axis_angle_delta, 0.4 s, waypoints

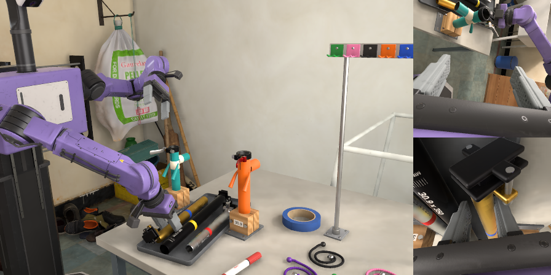R 650 -16 24, 6 46 -89, -99 -8 -11, 38. L 409 244 306, 44 -62 -65, -8 -74 66, 94. Camera 1297 -811 576, -52 81 -27, 85 53 -3

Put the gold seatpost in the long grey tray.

right position: 0.0 -0.1 3.7; gripper: 3.8
left position: 0.0 0.0 0.0; gripper: 9.4
